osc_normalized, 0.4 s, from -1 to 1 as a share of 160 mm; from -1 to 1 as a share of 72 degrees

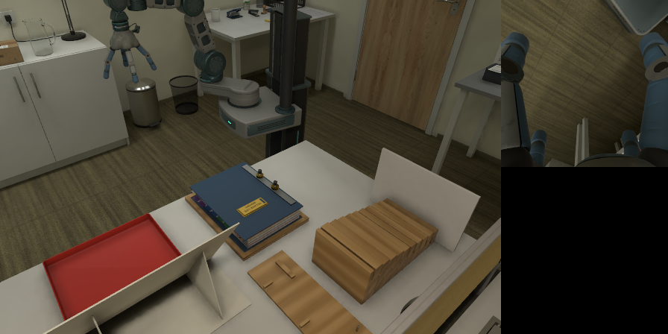R 523 -73 1056, 0 0 -100, 0 100 0, 160, tips 0 -93 158, 93 0 158, 0 93 158, -93 0 158. Base. Camera 705 1385 1597, -35 -73 -59, -90 44 -1

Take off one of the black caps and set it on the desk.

[0.000, -0.002, -0.001, 0.000, 0.000, 0.000, -1.00, 0.000, 0.000, 0.000, 0.000, 0.000, 0.000, 0.000, 0.000, 0.000, 0.000, 0.000, 0.000, 0.540, 0.044, 0.137]
